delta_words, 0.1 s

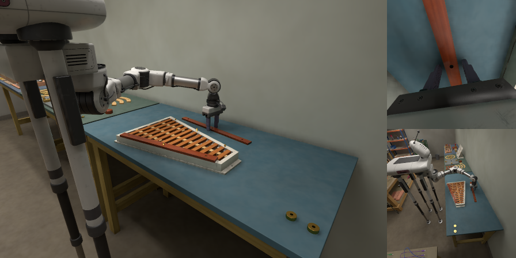R 98 452 1097, -1 100 0, -74 0 -68, 49. Base. Camera 468, 0 39 92, 100 1 0

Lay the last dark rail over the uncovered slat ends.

R down 1 close 40 B500500500
